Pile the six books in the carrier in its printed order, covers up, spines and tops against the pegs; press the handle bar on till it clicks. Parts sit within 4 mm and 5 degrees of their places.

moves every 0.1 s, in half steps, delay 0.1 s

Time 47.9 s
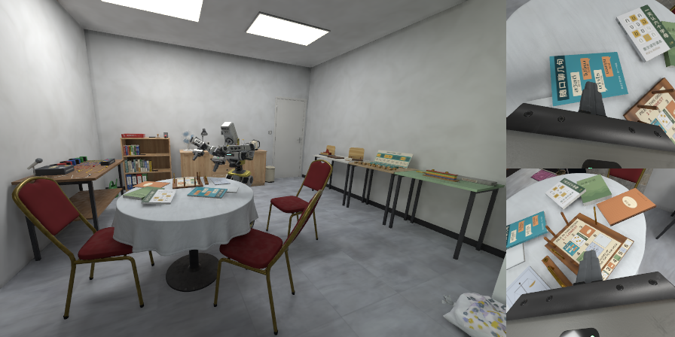C512 R350583737469560426407497537000e326543836 L421594644472579445411500545000e493550719

R486510507489506502500 L499608484505500497500
R492508503494502502500 L500582493
R496506501 L501552497500500500500
R500504500 L500524500
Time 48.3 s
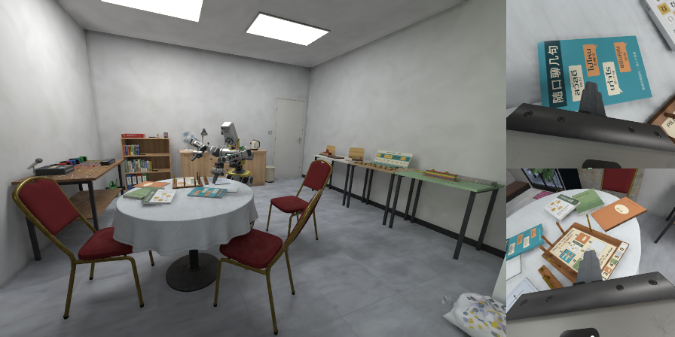C512 R347585739464553423410500543000e324548838 L420617639474582449411500545000e487562716

L502508499
hold
hold
hold
L498516501
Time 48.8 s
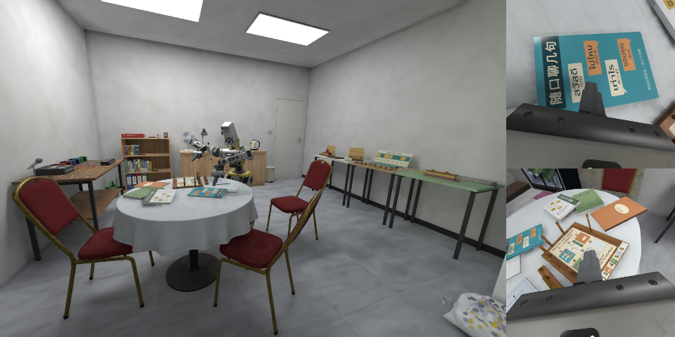C512 R347586739464553423409500543000e323548838 L421620639474582449411500545000e487563716

L497534499
L497540499
L500534500
L500524500
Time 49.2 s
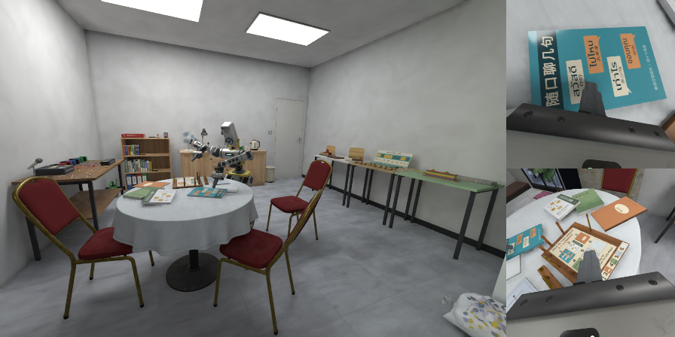C512 R347586739464553423409500543000e323548838 L420625639474582449411500545000e487566715

L501518502
L510514510
L521514520
L534516532
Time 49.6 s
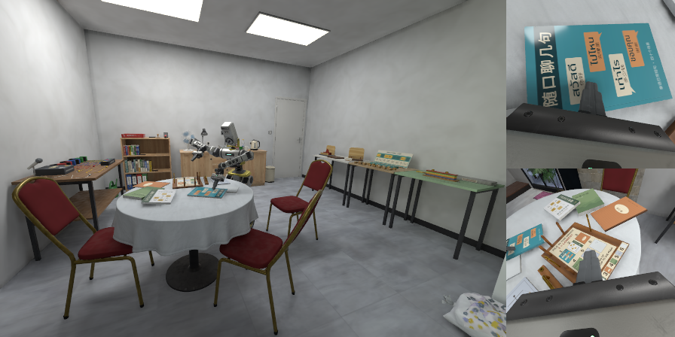C512 R347586739464553423409500543000e323548838 L420628640473581448411500545000e488567715

R502498496 L545516542
R512490482502500499500 L552518547e561474507
R523482463502496499500 L552516547
R539484440503494498500 L552516547
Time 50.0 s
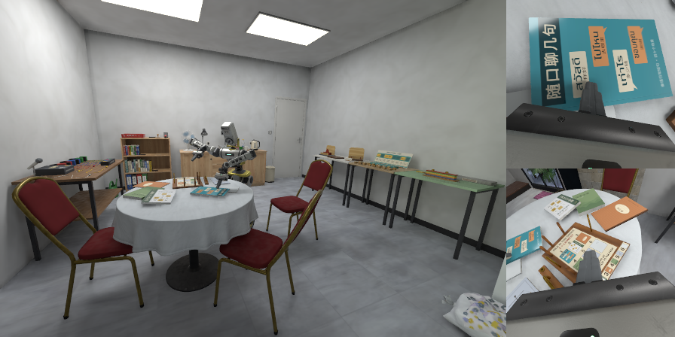C512 R348585737464553423409500542000e324546836 L428628647473581447411500545000e499562716

R551490422503492498500e531458418 L552516547e566506511
R557496413503490498500e537464412 L553516546e565512514
R557500413503490498500e538476414 L553516546
R558506412504490495500e541486414 L550516546
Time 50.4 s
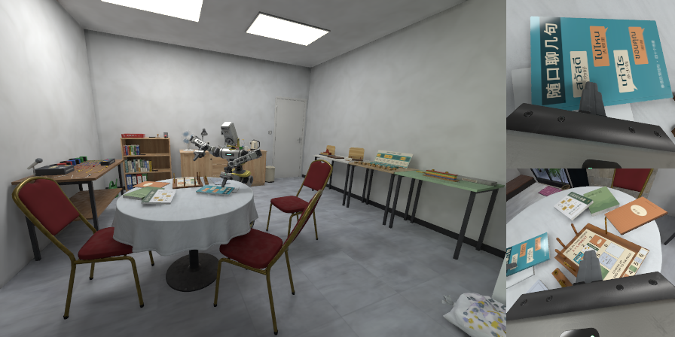C512 R358582722469555423407501537000e331538820 L438628657473580447411500546000e513561719

R558510412504488495500e543494417 L549516544
R557514413503488498500 L542516537
R557516413503490498500 L532514529e532512512
R556522411503490498500 L520502518e522518507
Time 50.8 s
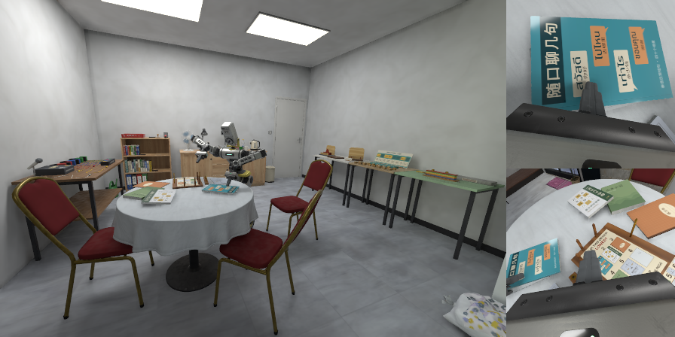C512 R372585700478559422404502529000e343537796 L448628666473581447411500546000e526561724

R555526414503490498500 L513488508
R553532418503490498500 L518472502500496500500
R551536419502490496500 L533460502495490503500
R551544422501490497500e556542437 L555468506490482507500
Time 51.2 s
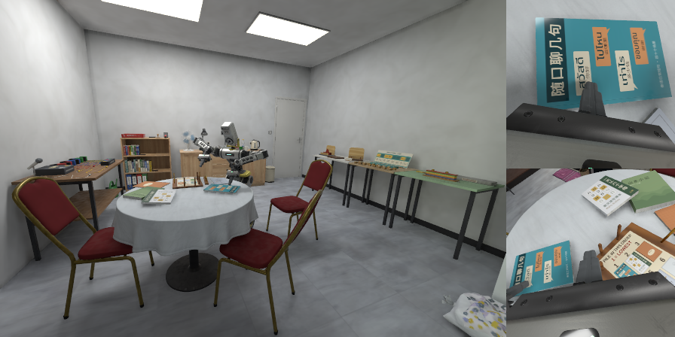C512 R383590684484562423403503523000e352542784 L451625668474581448410500544000e529562725

R547554424502490499500 L571476508484478508500
R543562432502492499500 L578486508484476508500
R539572440502494499500 L579494506484476508500
R528582452502494499500 L578500508484476508500
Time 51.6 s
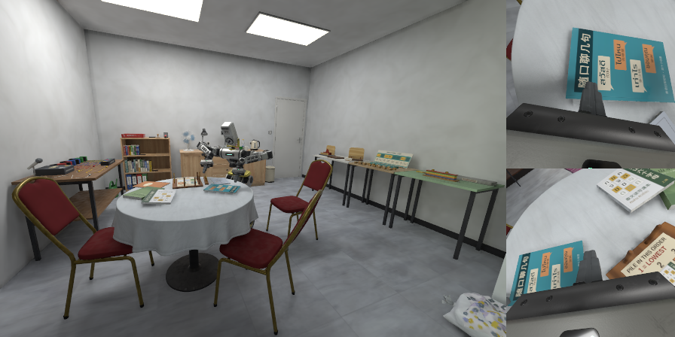C512 R395601667491563423401505516000e365553771 L465619669479574436405498530000e542565733

R520584465502496499500 L572508506486478507500
R509570482500498500500 L552512506489484505500
R503550493 L532516505492490503500
R499524498 L516510502497494502500
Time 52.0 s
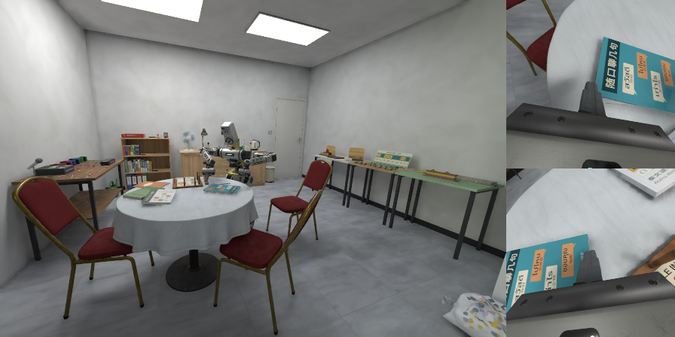C512 R400618660494565424401506513000e374566765 L480620671486565426401495515000e552572743

R499508498
L500502500
hold
hold
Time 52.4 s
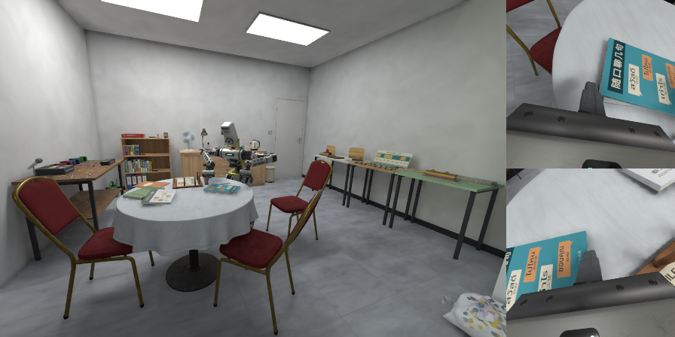C512 R400622659493564424401505513000e374569765 L482622671487564424401494512000e553573744

hold
R495512506500506500500 L489514488500506500500
R492526510500510500500 L479528480499512498500
R496538508 L484536484
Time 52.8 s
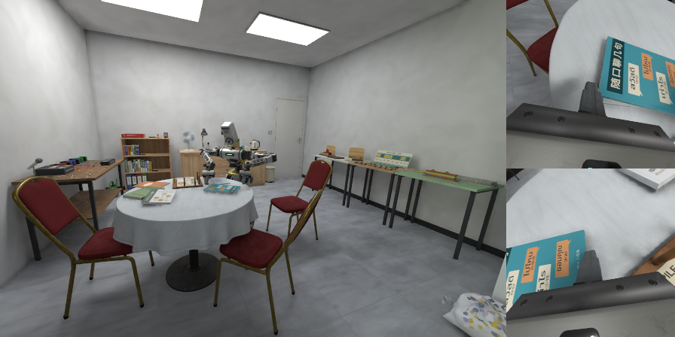C512 R399623660491564424401505516000e374569765 L481624669485564425401495515000e552573744

R502538503500502500500 L491534494500504500500
R513524501 L488522501
R520506501 L484508501
R522498500 L482500502
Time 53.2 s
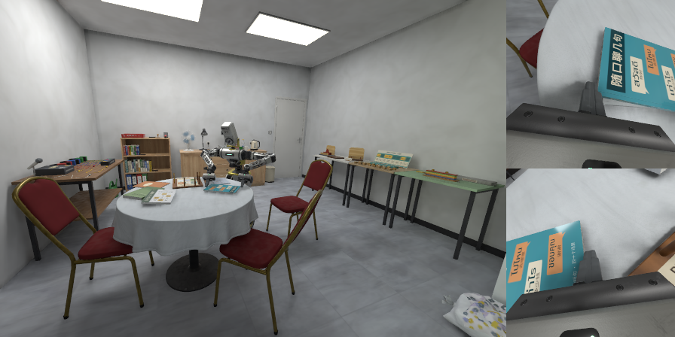C512 R400630661490564424402505518000e375572764 L478630668483564425402495519000e549573740

R526498502 L481498504
R537500504e519492496 L476498504
R545500506 L469498504
R547500505
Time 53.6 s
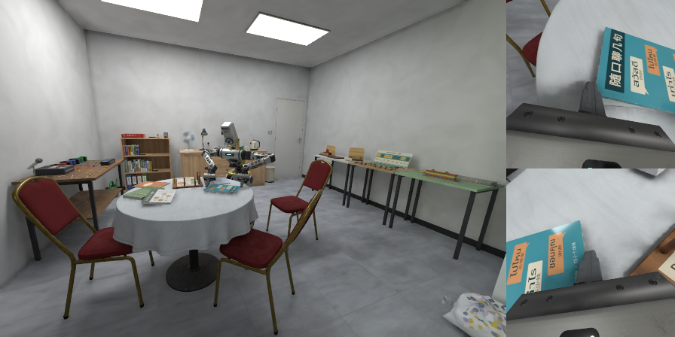C512 R401629661486564424402503521000e378572764 L477630668486564425401497516000e548573738

hold
R548502506
hold
hold
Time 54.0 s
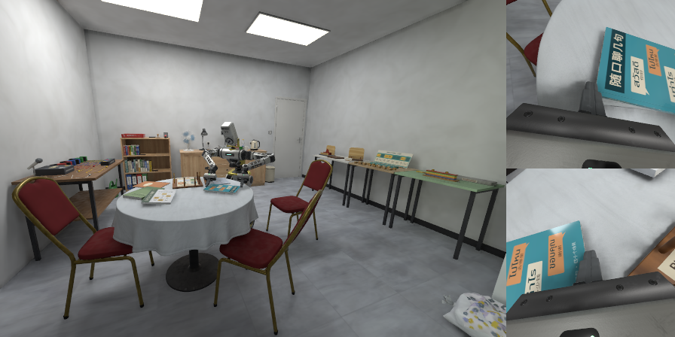C512 R401629661484564425403502522000e379571764 L477630668487564424401498515000e547573738

R545486506 L469480504
R543466507499492491500 L466462504
R535442515499494491500 L460434501500512507500
R524428525500496493500 L452418504498516508500
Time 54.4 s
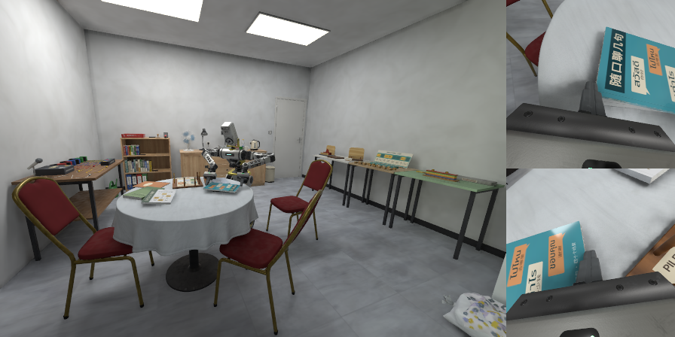C512 R400624661483564425403502523000e378569764 L476626669487566426401498515000e547572738

R509422538500502493500 L438410506497520507500
R497426548499506491500 L427414506497524507500
R485432556499510491500 L415422507497528507500e474468479
R480440562500512493500 L409432509497530507500e470464477
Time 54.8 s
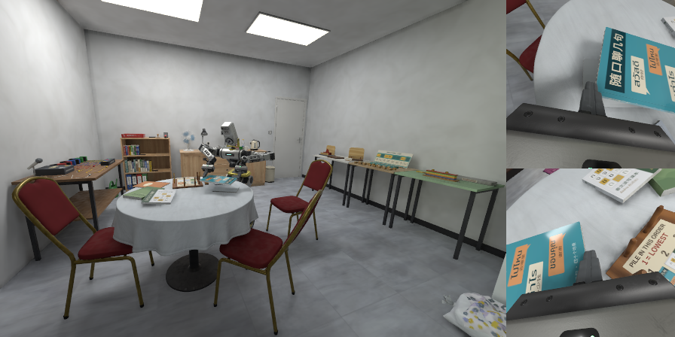C512 R392608669476563426405502532000e370557768 L468610669480566428403498525000e546568737

R475448566500514493500 L401440512496532508500e463466474
R470456566499516491500 L395446513497534509500
R467462569499516491500e463454545 L390452512498534508500
R465466570500518493500 L385458513497536507500
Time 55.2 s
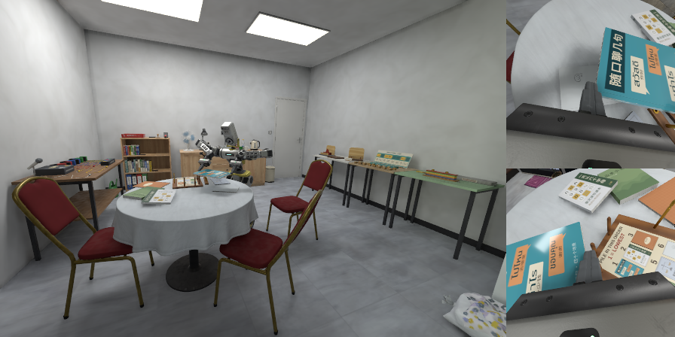C512 R377598684464563432413503549000e359546777 L453599669467566433409497542000e540561733

R464470571498520494500 L380464516497538507500
R461476570498520494500 L375470520498538508500
R458480570498520494500 L370476523500538510500e428478469
R459482567498522494500 L367478525500538507500
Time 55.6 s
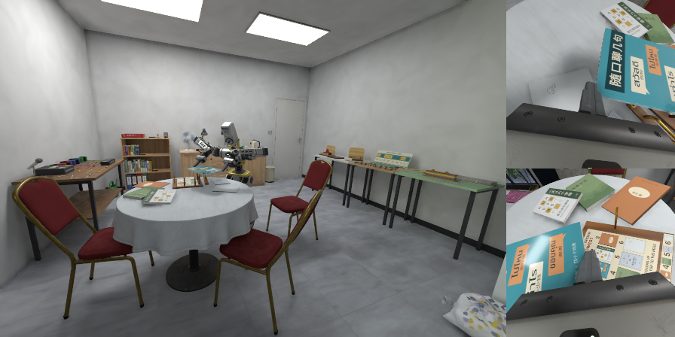C512 R362593700450564441425503566000e350538788 L432594670453566442421498561000e528557726

R461486563497522495500e476482543 L367482525500538507500
R461492560497522495500e478486539 L367488528501538509500
R463496556497520495500e475492539 L367492532501536509500
R464498554495520493500e476496536 L368496534500536507500
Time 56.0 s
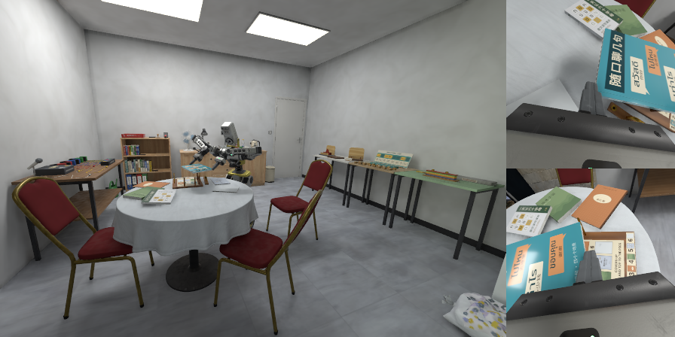C512 R347592716438564454442502581000e344535797 L409592671441567454436497577000e512554720

R465504548494520495500e478500532 L369502536501536509500
R468508541495518496500 L373508538501534509500
R473516535495516496500 L382516540503532508500
R481522525495512496500e480520514 L396520539503528508500
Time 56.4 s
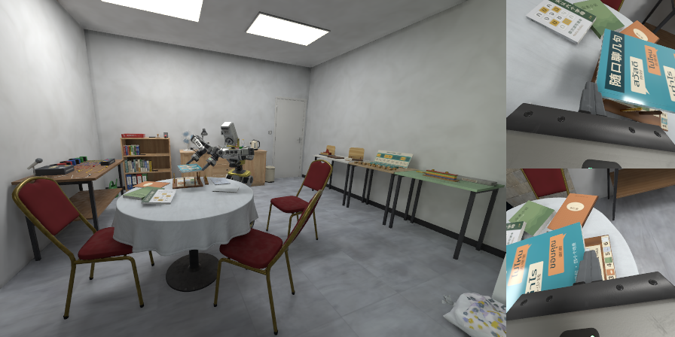C512 R335594729431564467459503591000e338535805 L387595672433566466453498588000e494557717

R495524511495506496500e479530505 L421524537503520508500
R506520498 L446522534503514508500
R512508489493496497500 L463510535
L472500534505510507500
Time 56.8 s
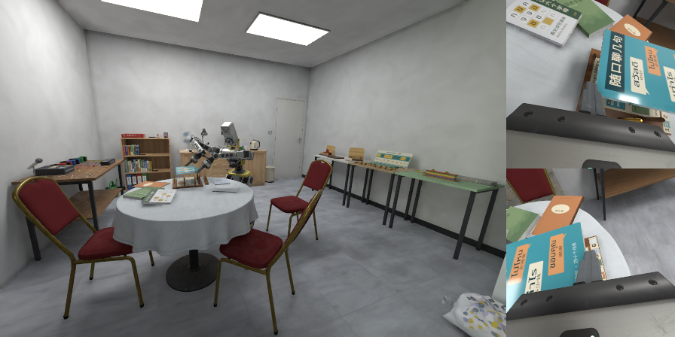C512 R330600734428564473467502594000e334540807 L377601673430566472461498592000e482563716

hold
hold
hold
R520512484489492502500 L478512532500508510500
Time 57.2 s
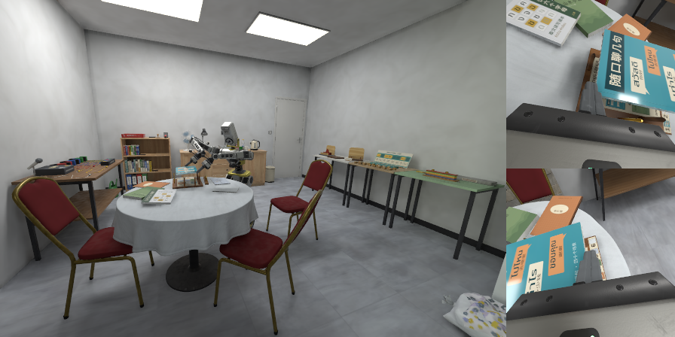C512 R330601734428564474468502595000e334541806 L377601673430566472461498592000e482564716

R522534483486492505500 L478532532496508515500
R521552481488492503500e490540475 L478554532499508513500
R519560482e488552475 L476562533
R519566482e495544475 L476568533
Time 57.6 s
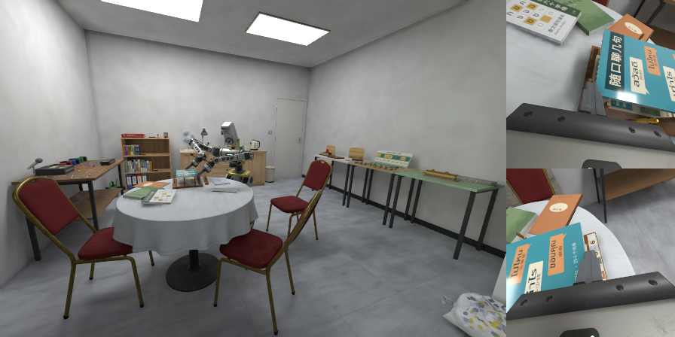C512 R331610734425560471467504594000e333546803 L377610673427562470462500592000e484567715

R519564482e502534474 L476568533
R521556481e503532476 L478560532
R521548481e499536481 L480550531
R524530479e497534488 L483532531
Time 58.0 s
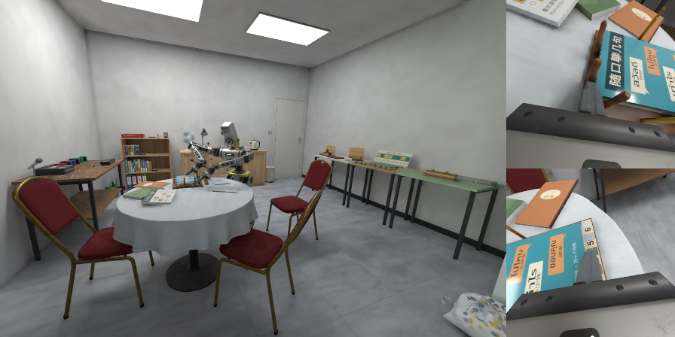C512 R331625734425560471467504594000e332554798 L377625673427562470462500592000e483574715

R524514479e499524491 L483516531
R523504480e499510496 L481506532
R521504481 L480506531
R516506484 L484506523
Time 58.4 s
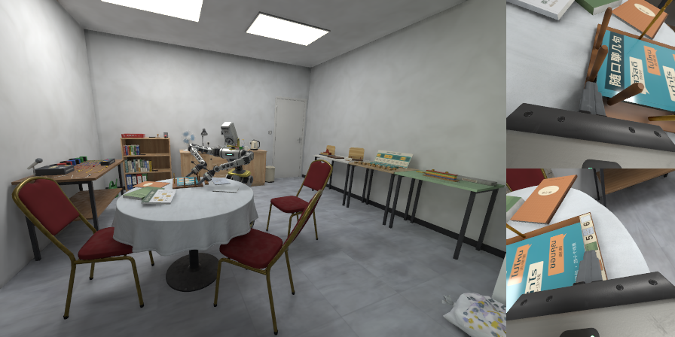C512 R332628734424559471468505594000e332560797 L378628673427561470462500592000e483577715

R509506489 L490506517
R505506494 L496506508
R501504497 L500506500
L504504495
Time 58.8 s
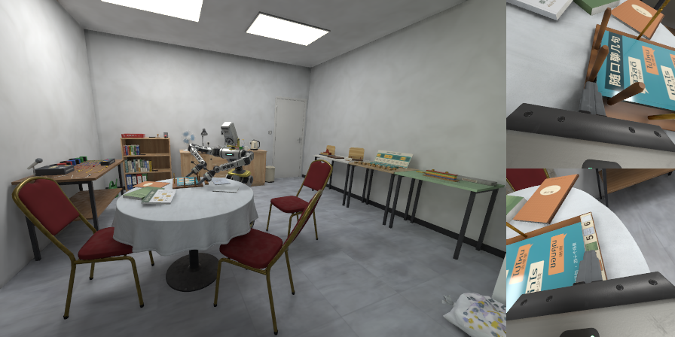C512 R332628734426559469466507594000e331560798 L378628673425560472464498593000e484578715

R499500496 L505500489
R499498496 L505498489
R501498494 L503498493
hold
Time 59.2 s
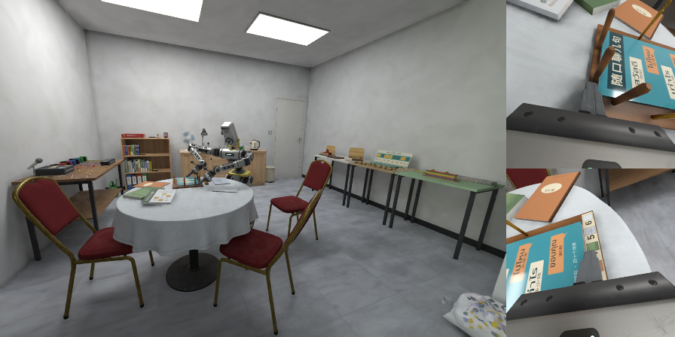C512 R332628734427560467464507593000e330560799 L379628671425560474465497594000e484580715

hold
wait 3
R499496506
R497492509 L500496500
R497474509 L501478502
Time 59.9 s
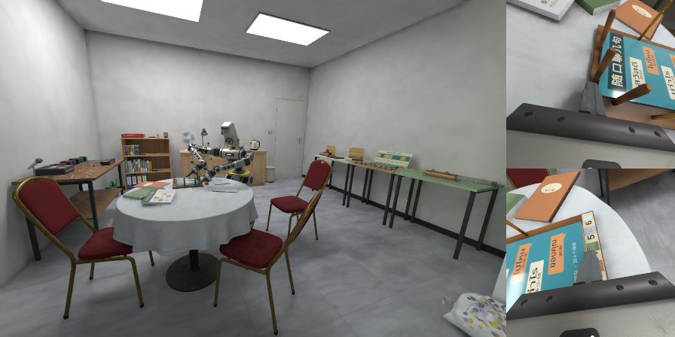C512 R332628734427560467464507593000e330560799 L379628671425560474465497594000e484580715

R499452503500498500500 L504452502500498500500
R508424497500494500500 L516422506498492501500
R514404495501488502500e501450530 L528404512498488501500
R523400491501478504500e502448535 L547398519498480501500
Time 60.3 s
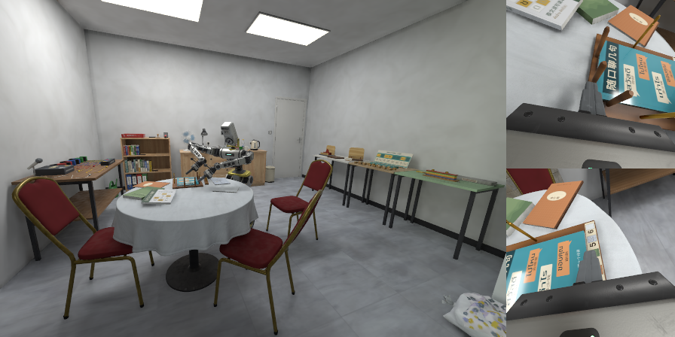C512 R332617734428560465462508592000e329555804 L380618672425560471462497593000e487573715

R531406486501470504500e503456537 L565404524498470501500
R539418483499464506500e502466535 L582418531497462502500
R547430480499460506500 L592432536497458502500
R551446479500456507500 L602446539497454502500
